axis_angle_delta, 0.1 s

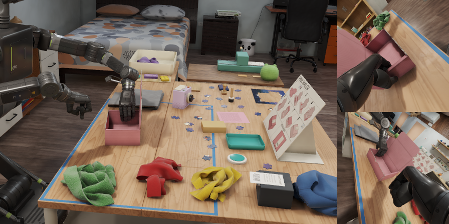R 487 -252 907, 12 18 -98, 58 78 22, 0, tips 21 44 80, 17 47 124, 7 44 75, -10 40 66, -22 39 60. L 564 83 773, 0 0 -100, -15 99 0, 3, tips 15 -36 124, 19 -55 125, 3 -54 125, -12 -54 120, -27 -52 109. Base. Camera 1050 -1658 1523, -14 92 -37, 98 17 4

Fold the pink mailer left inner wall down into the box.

right position: 0.0 0.0 0.0; thumb: 0.0 0.0 0.0; index: 0.0 0.2 0.1; middle: 0.0 0.0 0.0; ring: 0.0 0.0 0.0; little: 0.0 0.0 0.0
left position: 0.2 0.1 0.0; rotation: 0.63 -0.07 -0.77 0.3; gripper: 0.0; thumb: 0.3 -2.9 -1.3; index: 0.0 1.7 -0.8; middle: 0.1 0.9 -0.4; ring: 0.0 0.0 0.0; little: 0.0 0.0 0.0
base: 0.0 0.0 0.0
